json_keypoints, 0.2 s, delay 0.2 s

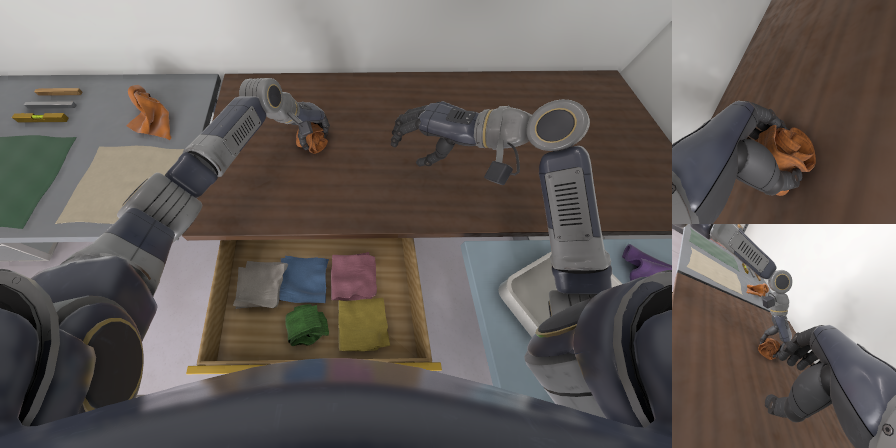R 482 -150 982, 21 33 -92, 49 78 39, 50, tips 15 14 124, 21 79 125, 4 80 125, -13 80 122, -28 82 109. L 667 64 818, 3 0 -100, -71 71 -2, 44, tips 15 -17 124, 21 -77 125, 4 -76 125, -12 -75 122, -28 -80 109. Base. Head 0 63. Camera 97 -1 1413, 45 0 -89, 0 -100 0
{"right": {"points": [456.4, -189.2, 1092.4, 464.5, -177.0, 968.2, 498.9, -122.2, 995.7], "thumb": [15.3, 14.1, 124.0], "index": [21.2, 79.2, 125.4], "middle": [4.2, 79.5, 125.3], "ring": [-12.7, 80.4, 121.9], "little": [-27.8, 81.7, 109.4]}, "left": {"points": [663.7, 63.9, 937.9, 644.7, 86.5, 817.3, 689.8, 41.1, 818.7], "thumb": [15.3, -17.4, 124.5], "index": [21.3, -76.9, 125.3], "middle": [3.7, -76.0, 125.3], "ring": [-12.3, -75.2, 121.6], "little": [-27.6, -80.4, 109.3]}, "base": [0.0, 0.0, 0.000], "head": [0.001, 1.101]}

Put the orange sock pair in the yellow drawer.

{"right": {"points": [456.5, -189.3, 1092.4, 464.6, -177.0, 968.2, 498.9, -122.4, 995.6], "thumb": [15.4, 14.1, 124.0], "index": [20.5, 78.9, 125.3], "middle": [4.1, 79.6, 125.2], "ring": [-12.8, 80.2, 121.9], "little": [-27.7, 82.0, 108.6]}, "left": {"points": [665.4, 62.9, 938.3, 653.6, 78.3, 817.9, 684.4, 47.3, 818.8], "thumb": [15.2, -25.2, 124.6], "index": [21.3, -64.4, 125.5], "middle": [3.7, -64.5, 125.5], "ring": [-12.4, -65.0, 121.6], "little": [-27.6, -68.0, 109.4]}, "head": [0.000, 1.101]}
